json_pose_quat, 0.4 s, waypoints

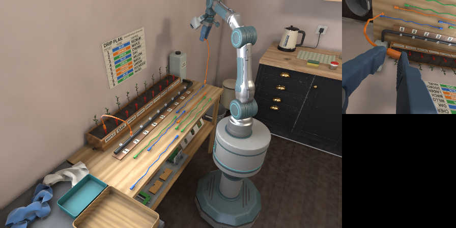R 361 -422 477, 24 -10 -97, 40 92 0, 26. Base. Camera 170 1177 1001, 21 -78 -60, -97 -25 -1
{"arm": {"position": [0.361, -0.422, 0.477], "rotation": [0.127, 0.202, 0.971, -0.025], "gripper": 0.026}, "base": [0.000, 0.000, 0.000]}

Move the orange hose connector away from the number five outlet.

{"arm": {"position": [0.381, -0.389, 0.411], "rotation": [0.125, 0.201, 0.971, -0.031], "gripper": 0.000}}
